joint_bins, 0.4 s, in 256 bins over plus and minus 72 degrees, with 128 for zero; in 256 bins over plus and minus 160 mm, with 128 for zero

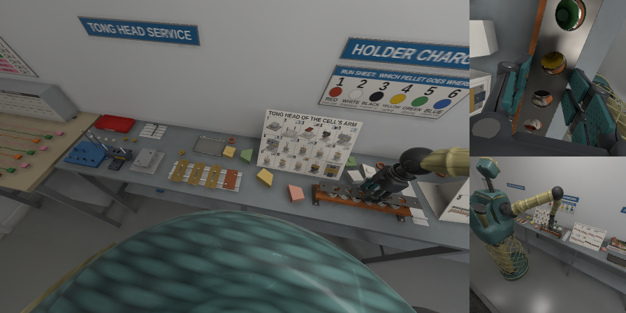R joints 141 54 0 121 -82 -40 128, 545 -468 962, -2 1 -100, -100 -2 2, 50. Torso joints 798. Base. Camera 122 15 1636, 57 14 -81, 23 -97 0

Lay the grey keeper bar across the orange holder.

127 128 128 128 127 130 128 93 128 128 128 128
